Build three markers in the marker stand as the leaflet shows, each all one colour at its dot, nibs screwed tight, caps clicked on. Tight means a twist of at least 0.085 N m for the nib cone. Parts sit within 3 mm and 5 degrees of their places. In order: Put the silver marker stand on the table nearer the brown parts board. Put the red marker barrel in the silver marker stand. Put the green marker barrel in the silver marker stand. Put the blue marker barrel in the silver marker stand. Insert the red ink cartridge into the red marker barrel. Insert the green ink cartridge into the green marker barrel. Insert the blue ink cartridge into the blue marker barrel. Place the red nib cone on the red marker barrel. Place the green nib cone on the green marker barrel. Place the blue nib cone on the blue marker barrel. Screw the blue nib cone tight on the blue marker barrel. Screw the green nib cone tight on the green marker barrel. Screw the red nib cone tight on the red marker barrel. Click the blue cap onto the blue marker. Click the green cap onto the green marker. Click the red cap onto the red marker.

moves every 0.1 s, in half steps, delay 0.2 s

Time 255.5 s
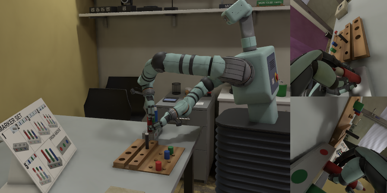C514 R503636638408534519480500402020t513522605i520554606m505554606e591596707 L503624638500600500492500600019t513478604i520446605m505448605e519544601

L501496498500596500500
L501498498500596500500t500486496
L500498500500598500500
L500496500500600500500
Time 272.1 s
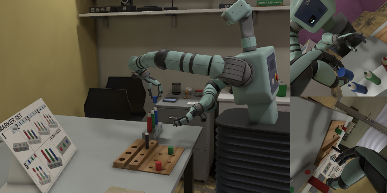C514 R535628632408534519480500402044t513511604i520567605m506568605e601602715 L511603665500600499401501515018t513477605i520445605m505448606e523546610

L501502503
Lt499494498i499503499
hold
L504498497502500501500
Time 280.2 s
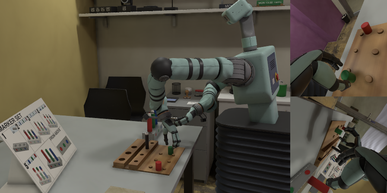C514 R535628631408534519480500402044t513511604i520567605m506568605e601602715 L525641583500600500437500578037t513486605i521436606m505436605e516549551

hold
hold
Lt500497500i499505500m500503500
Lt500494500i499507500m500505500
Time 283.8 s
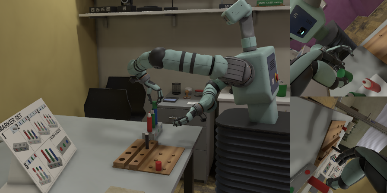C514 R535628631408534519480500402044t513511604i520567605m506568605e601602715 L509604644501600499403501524018t512478605i520448606m506447605e516540587

L496502523502488501500
hold
hold
hold
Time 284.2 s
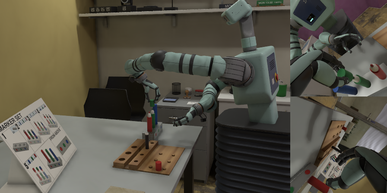C514 R535628631408534519480500402044t513511604i520567605m506568605e601602715 L507605653501600500401501511018t513478605i520448606m506447605e518545598

hold
Lt500491498
L504498497
hold
hold
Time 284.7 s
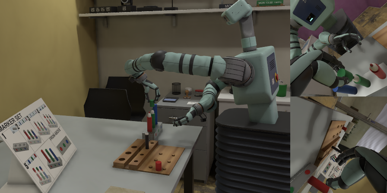C514 R535628631408534519480500402044t513511604i520567605m506568605e601602715 L507605653500600500401500511018t513478605i520448606m506447605e518545597

L503502495498498504500
L504508493495498504500
L505518496
L504528497
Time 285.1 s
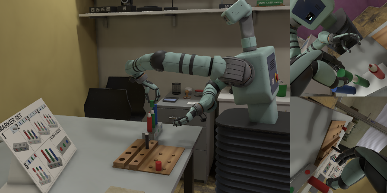C514 R535628631408534519480500402044t513511604i520567605m506568605e601602715 L507606653499600498401499510018t512478605i520448606m506447605e517545597

L503528499
L503524499
L503520499
L503514499
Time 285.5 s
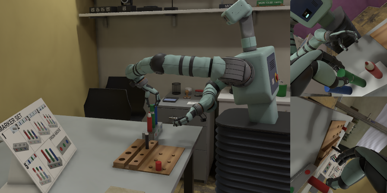C514 R535628631408534519480500402044t513511604i520567605m506568605e601602715 L507613652499600498401499510018t512478605i520448606m506447605e517549597

L503510499
L503508499
L504508497
hold
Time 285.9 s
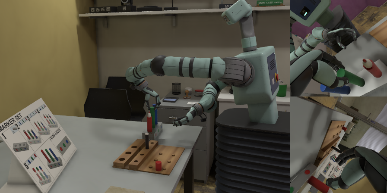C514 R536628631408534519480500402044t513511604i520567605m506568605e601602715 L507615653498600498401499510018t512478605i520448606m506447605e517550598

L501498498
L501488498
L501484498
L503482499
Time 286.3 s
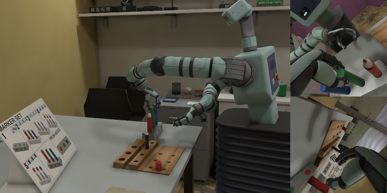C514 R535628631408534519480500402044t513511604i520567605m506568605e601602715 L507615653498600498401499510018t512479605i520448606m506447605e517550598

L505486498
hold
L503496499
hold
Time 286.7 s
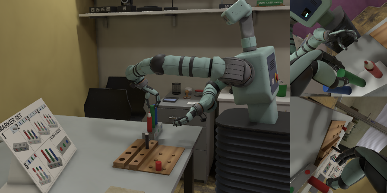C514 R535628631408534519480500402044t513511604i520567605m506568605e601602715 L507612652498600498401499510018t512479605i520448606m506447605e517549597

hold
L503508499t502491498i499505499
L504518497
L504514497
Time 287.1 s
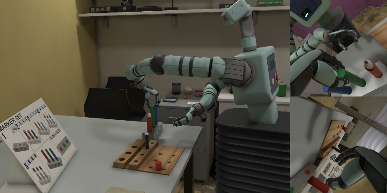C514 R535628631408534519480500402044t513511604i520567605m506568605e601602715 L507614653499600498401499510018t512479605i520448606m506447605e517549598

hold
L501502498
hold
hold
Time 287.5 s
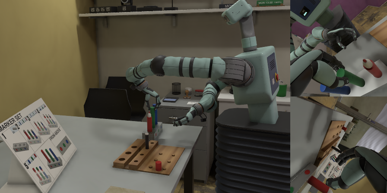C514 R536628631408534519480500402044t513511604i520567605m506568605e601602715 L507615653498600498401499510018t513478605i520448606m506447605e517550598

Lt501493498i500504499m500502499
L504500497t500498500i500501500m500501500
Lt500501500i500499500m500499500
L501496498t500501500i499498500m500498500
L501480498t500502500i499498500m500497500
L504464493500502500500t500502500i500497500m500497500
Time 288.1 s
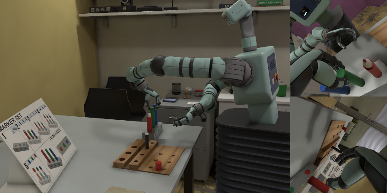C514 R535628631408534519480500402044t513511604i520567605m506568605e601602715 L507615653498600498401499510020t513480605i521447606m506446605e517550598

L507462463500512500500t500505499i500493499m500495500
L506466430500522500500t500507499i500489499m500492500
L504476409501524498500t500504499i500491499
L505486398499522497500t500502500i500495500
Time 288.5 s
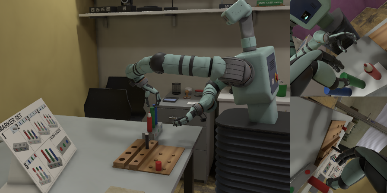C514 R535628631408534519480500402044t513511604i520567605m506568605e601602715 L507609647498600498401498516028t512483605i520443606m506442605e516544590

L506494396499520497500
L506496396498520499500t500499500
L506498396498520499500
L505500395498520499500e511478431
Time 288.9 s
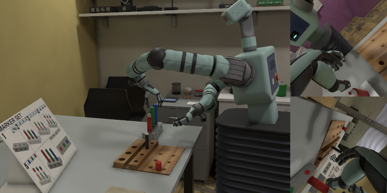C514 R535628631408534519480500402044t513511604i520567605m506568605e601602715 L508607625498600499405499532038t512486604i520435605m506436605e514538571

L504502397498518499500e513482434
L505506398498518499500e515488435
L505510398499518497500e521488436
L505510398498518499500e524490436
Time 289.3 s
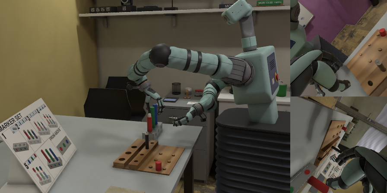C514 R535628631408534519480500402044t513511604i520567605m506568605e601602715 L508608602498600500411499546037t512486604i520436605m506436605e518534554

L505514398498520499500
L505516398498520499500
L507522399498518499500
L506526401498518499500
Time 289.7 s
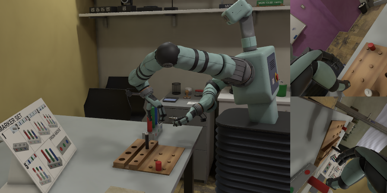C514 R535628631408534519480500402044t513511604i520567605m506568605e601602715 L509611579499600500419499558037t512485604i520436605m506436605e524532539

L504532404497520501500
L504540409497520501500
L504552418498518499500
L504562429498518499500
